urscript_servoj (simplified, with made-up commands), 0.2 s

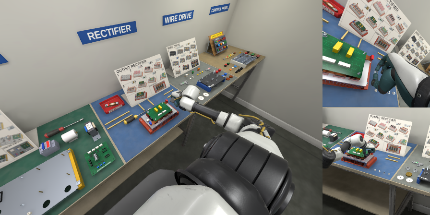R joints -13 57 104 32 -48 36, 432 -497 101, 8 -3 -100, 97 -24 9, 1, tips 18 34 106, 18 57 108, 7 43 68, -10 41 60, -21 40 55. Torso joints 447. Base. Head -40 48. Camera 51 -57 699, 51 -43 -74, -64 -77 0
servoj([-0.2315, 1.0010, 1.8172, 0.5552, -0.8388, 0.6219])
rq_move(253)
set_thumb([0.018, 0.034, 0.106])
set_index([0.018, 0.057, 0.108])
set_middle([0.007, 0.043, 0.068])
set_ring([-0.010, 0.041, 0.060])
set_little([-0.021, 0.040, 0.055])
set_torso([0.447])
set_base([0.000, 0.000, 0.0000])
set_head([-0.6964, 0.8345])

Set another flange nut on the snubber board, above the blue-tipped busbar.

servoj([-0.1863, 0.9888, 1.8799, 0.7884, -0.8489, 0.2585])
rq_move(255)
set_thumb([0.018, 0.037, 0.104])
set_index([0.019, 0.054, 0.106])
set_base([0.000, 0.000, -0.0003])
